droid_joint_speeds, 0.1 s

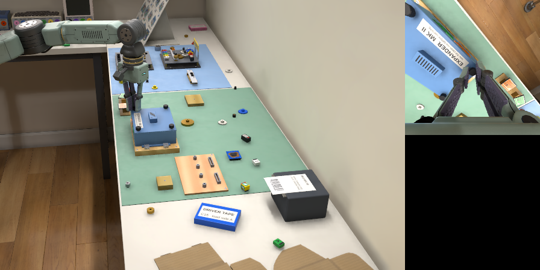R joints -34 101 86 67 81 98 100, 852 -4 868, 0 0 -100, -72 69 0, 13. Torso joints 568. Base. Camera 771 -1515 1578, 18 86 -48, 98 -19 2

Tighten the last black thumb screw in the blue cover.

[-0.01, -0.04, -0.05, 0.01, 0.03, 0.02, 1.41, 0.93, 0.000, 0.000, 0.000, 0.00]
